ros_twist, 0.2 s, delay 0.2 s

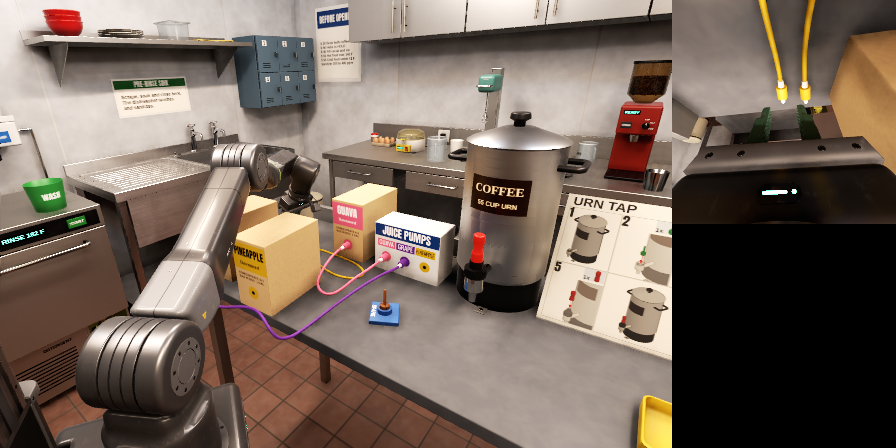R 409 733 914, -24 41 -88, -86 -51 0, 36. Camera 182 -461 1396, 29 88 -38, 94 -33 -4

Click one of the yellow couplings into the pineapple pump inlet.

twist: {linear: {x: -0.013, y: 0.030, z: -0.150}, angular: {x: 0.11, y: 0.08, z: 0.04}}
gripper: {position: 0.036}
